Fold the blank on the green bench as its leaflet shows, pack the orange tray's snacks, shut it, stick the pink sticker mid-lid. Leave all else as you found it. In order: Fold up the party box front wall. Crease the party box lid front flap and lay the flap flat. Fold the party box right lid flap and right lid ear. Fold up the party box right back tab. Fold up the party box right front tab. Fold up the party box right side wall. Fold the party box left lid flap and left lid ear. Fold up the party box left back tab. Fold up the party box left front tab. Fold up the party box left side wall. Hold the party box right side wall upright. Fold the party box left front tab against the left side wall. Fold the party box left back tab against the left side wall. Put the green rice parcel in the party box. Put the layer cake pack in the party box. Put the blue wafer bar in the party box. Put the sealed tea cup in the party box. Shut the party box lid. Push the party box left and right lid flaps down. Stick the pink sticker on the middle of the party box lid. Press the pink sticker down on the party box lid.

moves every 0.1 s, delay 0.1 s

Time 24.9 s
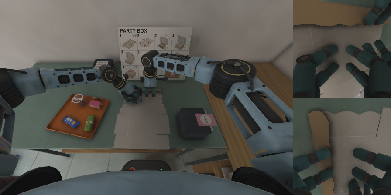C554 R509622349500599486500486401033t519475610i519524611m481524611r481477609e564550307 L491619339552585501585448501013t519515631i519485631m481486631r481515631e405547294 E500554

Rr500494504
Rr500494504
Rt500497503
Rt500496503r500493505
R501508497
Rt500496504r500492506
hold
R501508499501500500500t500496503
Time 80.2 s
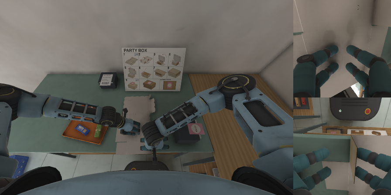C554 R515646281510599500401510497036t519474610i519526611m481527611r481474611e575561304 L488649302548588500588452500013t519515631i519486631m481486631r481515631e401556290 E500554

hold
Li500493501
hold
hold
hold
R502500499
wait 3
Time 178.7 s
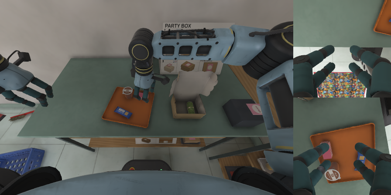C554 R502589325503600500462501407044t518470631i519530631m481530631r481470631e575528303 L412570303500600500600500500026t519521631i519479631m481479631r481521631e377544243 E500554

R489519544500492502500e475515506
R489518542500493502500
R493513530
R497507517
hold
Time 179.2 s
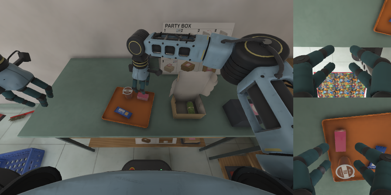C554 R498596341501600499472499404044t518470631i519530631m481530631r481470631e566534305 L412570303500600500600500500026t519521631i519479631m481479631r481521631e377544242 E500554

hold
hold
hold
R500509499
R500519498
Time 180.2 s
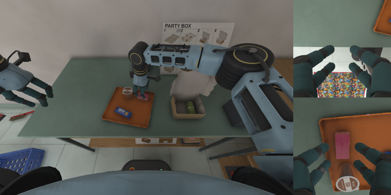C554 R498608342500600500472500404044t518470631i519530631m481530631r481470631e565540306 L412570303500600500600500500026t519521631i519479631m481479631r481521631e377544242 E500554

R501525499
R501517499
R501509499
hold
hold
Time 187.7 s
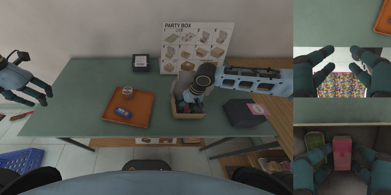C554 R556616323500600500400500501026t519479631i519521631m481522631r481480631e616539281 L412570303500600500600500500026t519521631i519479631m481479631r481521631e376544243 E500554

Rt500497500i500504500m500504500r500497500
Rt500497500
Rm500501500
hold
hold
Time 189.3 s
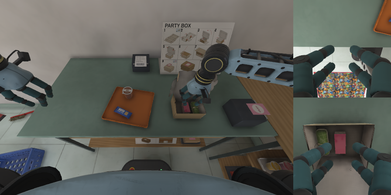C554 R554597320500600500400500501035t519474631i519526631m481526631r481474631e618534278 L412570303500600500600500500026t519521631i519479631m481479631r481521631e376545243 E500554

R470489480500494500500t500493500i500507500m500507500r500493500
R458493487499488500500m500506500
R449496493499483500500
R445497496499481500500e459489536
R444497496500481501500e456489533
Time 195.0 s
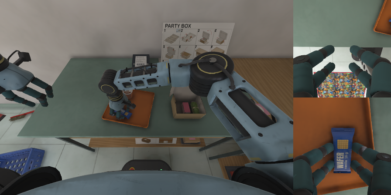C554 R472618317500600500454500411029t519479630i519524631m481523630r481478630e545544304 L412570303500600500600500500026t519521631i519479631m481479631r481521631e377544243 E500554

R504448498500502500500
R517461498500508500500
R532477498500515500500
R544490497500521500500
R549496497500523500500e546489502
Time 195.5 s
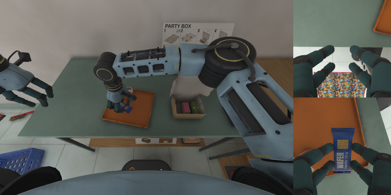C554 R476601317500600500448500415029t519479630i519524631m481523630r481478630e552535305 L412570303501600500600499500026t519521631i519479631m481479631r481521631e377544243 E500554

R551498496499524500500
R550499496499525500500
R551499496499525499500
R551499496499525499500
R551499496499525499500e545494490
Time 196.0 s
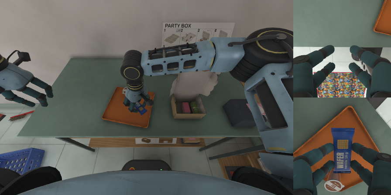C554 R496600316499600501423500436029t519479630i519523631m481523630r481478630e571531305 L412570303501600500600499500026t519521631i519479631m481479631r481521631e377544243 E500554

R551499496499525499500e545494487
R551499496499525499500e544496485
R551499497500524499500e545497482
R555499498500522500500e547498477
R558500500500519500500
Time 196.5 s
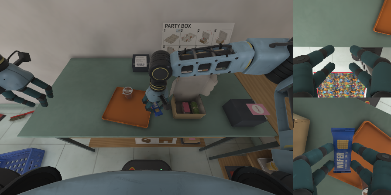C554 R516599315500600500406500466029t519479630i519524631m481523630r481478630e589529299 L412570303501600500600499500026t519521631i519479631m481479631r481521631e377545243 E500554

R561500500499518500500
R563500501499517499500
R563500501499517499500
R562501503499516499500
R558503514e532509467
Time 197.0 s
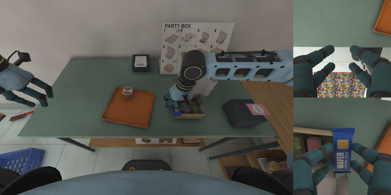C554 R540599315499600500400499491029t519479630i519524631m481523630r481478630e610531286 L412570303501600500600499500026t519521631i519479631m481479631r481521631e376545243 E500554

R551506525500506499500e519506478
R536506524e509504489
hold
R509501506
hold
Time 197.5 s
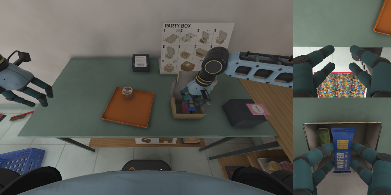C554 R557601323499600500400499501029t519479630i519524631m481523630r481478630e618534277 L412570304500600500600500500026t519521631i519479631m481479631r481521631e376544243 E500554

hold
hold
hold
R501501500
R501508500
R501517500
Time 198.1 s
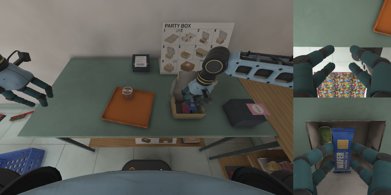C554 R558601323500600500400500501029t519479630i519524631m481523630r481478630e618534277 L412570303500600500600500500026t519521631i519479631m481479631r481521631e376544243 E500554

R501523499
R501526499
R501523499
R500518499
R500511499
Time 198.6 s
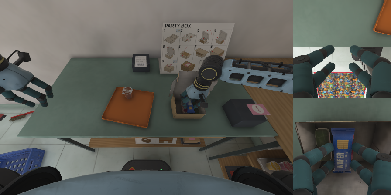C554 R558609323500600500400500501029t519479630i519524631m481523630r481478630e618537278 L412570303500600500600500500026t519521631i519479631m481479631r481521631e376544243 E500554

Rt500515495i500475490m500476490r500523491
Rt500505499i500491498m500491498r500508498
Rt500499500i500501500m500501500r500499500
Rt500497500i500503500m500503500r500497500
Rt500496500i500505500m500504500r500496500
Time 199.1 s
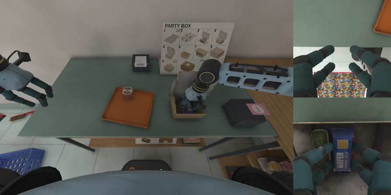C554 R558612323500600500400500501031t519477631i519524631m481524631r481476631e618538279 L412570303500600500600500500026t519521631i519479631m481479631r481521631e376544243 E500554

hold
Rt500497500i500502500
Rm500502500r500498500
Rt500498500
hold
Rt500499500
hold
Rr500499500
hold
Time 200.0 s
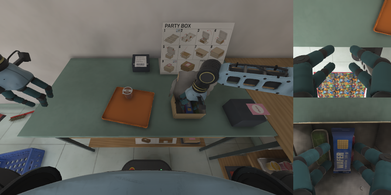C554 R558612323500600500400500501041t519472631i519529631m481528631r481471631e618538279 L412570303500600500600500500026t519521631i519479631m481479631r481521631e376544243 E500554

hold
R501487499
R501474499
R500464499
R499462498e500486496
R493468490
R486475482
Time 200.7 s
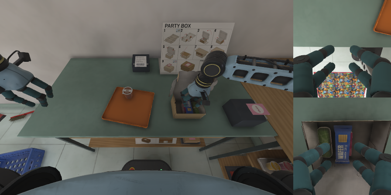C554 R558603323500600500400500501041t519472631i519529631m481528631r481471631e618535277 L412570303500600500600500500026t519521631i519479631m481479631r481521631e376544243 E500554

R480481475
R476485474t500493500i500506500m500507500r500494500
R467489479499496500500t500491500i500509500m500509500r500491500
R457493487499491500500
R449496493499488500500e465487534
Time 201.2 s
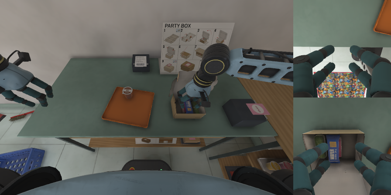C554 R550594315500600500400500500050t519467631i519532631m481532631r481467631e617531278 L412570304500600500600500500026t519521631i519479631m481479631r481521631e376544243 E500554

R445497496500486501500e460487535
R444497496500486501500e457489533
R444496496500486501500e455491531
R447489497500487501500e455491526
R450482498500488501500
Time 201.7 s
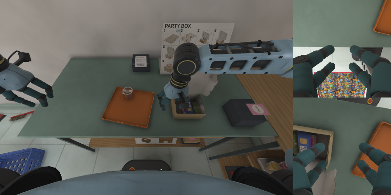C554 R529593313501600500402501482058t519463631i519537631m481537631r481463631e601526292 L412570303500600500600500500026t519521631i519479631m481479631r481521631e376544243 E500554

R453477498500489501500
R454475498500489501500
R459482498500487501500
R464490498500484501500
R468496499501482501500e469500508
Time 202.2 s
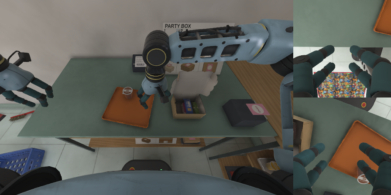C554 R509585313501600499406501466058t519463631i519537631m481537631r481463631e584522299 L412570303500600500600500500026t519521631i519479631m481479631r481521631e377544243 E500554

R470498499501481501500e471499506
R470499499501480501500
R470500502500481501500
R472504516500485501500
R475507533500489501500
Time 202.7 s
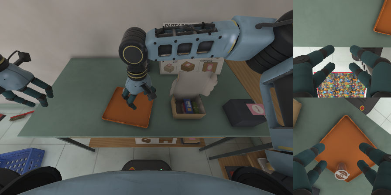C554 R496584313501600500418501443058t519463631i519537631m481537631r481463631e571523302 L412570303500600500600500500026t519521631i519479631m481479631r481521631e377544243 E500554

R477510546501493501500
R478511552501495501500e464515504
R478512553501495501500e459516502
R478512554501495501500e455518499
R478511554502495501500e448521496
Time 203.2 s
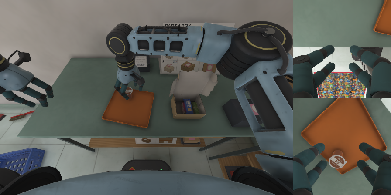C554 R486588330501600498426499433058t519463631i519537631m481537631r481462631e557529304 L412570303500600500600500500026t519521631i519479631m481479631r481521631e377544242 E500554

R479511551502496501500e444522490
R486508536
R493504520
hold
R501500502502500500500
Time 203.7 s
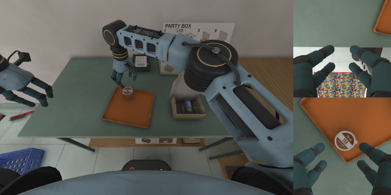C554 R478592348500600498429499429058t519463631i519537631m481537631r481462631e539536301 L412570303500600500600500500026t519521631i519479631m481479631r481521631e377544242 E500554

hold
hold
R501499499
hold
hold
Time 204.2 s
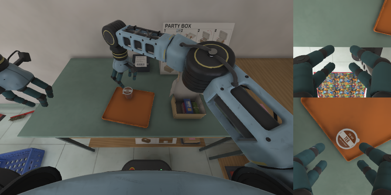C554 R478592349500600500429500429058t519463631i519537631m481537631r481462631e538536301 L412570303500600500600500500026t519521631i519479631m481479631r481521631e377544242 E500554

R503498498
hold
hold
hold
hold
R500509495
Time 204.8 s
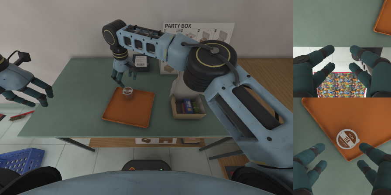C554 R478592348500600500429500429058t519463631i519537631m481537631r481462631e539536301 L412570303500600500600500500026t519521631i519479631m481479631r481521631e377544243 E500554

R499519491
R499527488
R499530488
R500528491
R500526494
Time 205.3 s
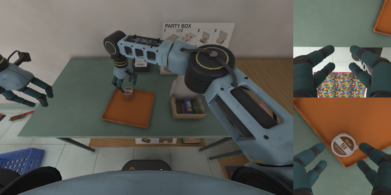C554 R478600345501600500429500429058t519463631i519537631m481537631r481462631e541538302 L412570303500600500600500500026t519521631i519479631m481479631r481521631e377544243 E500554

R501523497
R501521498
R501515498
hold
hold
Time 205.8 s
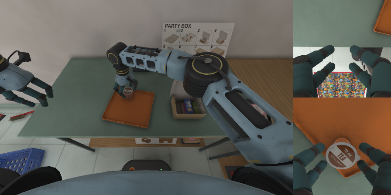C554 R477609344500600500429500429058t519463631i519537631m481537631r481462631e541543303 L412570303500600500600500500026t519521631i519479631m481479631r481521631e377544242 E500554

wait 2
Rt500505500i500495500m500495500r500505500
hold
Rt500505500i500495500
Rt500505500i500495500m500495500r500505500
Rt500505500i500495500m500495500r500505500
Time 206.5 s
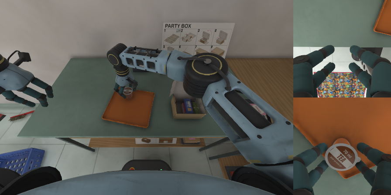C554 R477609344500600500429500429049t519468631i519533631m481533631r481467631e541544303 L412570303500600500600500500026t519521631i519479631m481479631r481521631e377544243 E500554

Rt500505500i500495500
Rt500505500i500495500m500496500r500504500
Rt500504500i500495500m500496500r500505500
Rt500504500i500495500m500496500
Rt500499500i500498500m500496500r500504500
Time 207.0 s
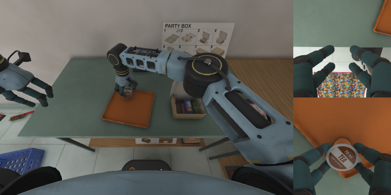C554 R477609344500600500429500429036t519474631i519527631m481527631r481473631e541544303 L412570303500600500600500500026t519521631i519479631m481479631r481521631e377544243 E500554

Rt500499500i500501500m500496500r500504500
Ri500501500m500501500r500504500
Rt500503499i500495499m500497499
Rt500507499i500488498m500490498r500509498
Rt500508498i500486496m500487497r500511497
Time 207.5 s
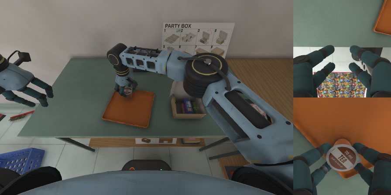C554 R477609344500600500429500429035t519475631i519526631m481525631r481476631e541544303 L412570303500600500600500500026t519521631i519479631m481479631r481521631e377544243 E500554

Rt500509498i500486496m500487497r500513496
hold
Rr500513496
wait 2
R501482499
R501465499e500480498
R501451499
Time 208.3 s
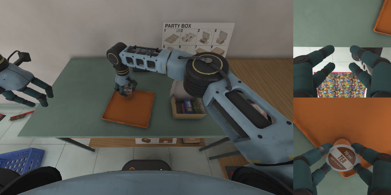C554 R477607344500600500429500429031t519476630i519523631m481523631r481477631e541543303 L412570303500600500600500500026t519521631i519479631m481479631r481521631e377544242 E500554

R504449497500499500500i500486496m500488496r500514496
R518462487500493500500t500510497i500484495m500486495r500516495
R535478475501487500500t500511497i500482494m500484495r500518494
R548490465501483499500m500483494r500519493
R555495460501480499500e568485503
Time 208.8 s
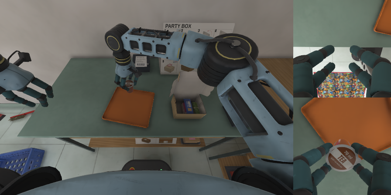C554 R484592340500600501435501424030t519477630i519523631m481523630r481477631e549533304 L413570303501600500600499500026t519521631i519479631m481479631r481521631e377544242 E500554

R556497458501480499500i500481494e567486497
R556498458501479499500
R555498458500479499500
R555499459500479498500
R556499459500479498500
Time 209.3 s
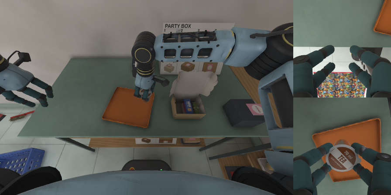C554 R505591324500600505459504409030t519477630i519523631m481523630r481477630e576528303 L412570303501600500600499500026t519521631i519479631m481479631r481521631e377545242 E500554

R556499461500480498500e555498477
R556499472500481499500e554501473
R557499485501482499500e551504470
R558500495501482498500e549509468
R558501503501483498500e546511466
